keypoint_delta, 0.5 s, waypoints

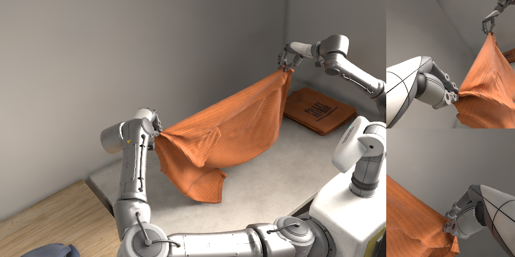R 301 765 1403, -41 86 30, -69 -51 52, 0, tips 17 40 135, 25 55 136, 8 57 136, -11 52 131. L -186 763 1026, 17 86 49, -27 52 -81, 0, tips 17 -43 135, 26 -55 136, 7 -51 135, -11 -51 131. Base. Camera 1195, -5 60 80, 100 8 0

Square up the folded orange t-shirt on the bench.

R464545544505502499505503499t506543477i493475487m497487493r500500500 L468545545497502495497503496t506459477i492526487m498510493r500500500 B500500500
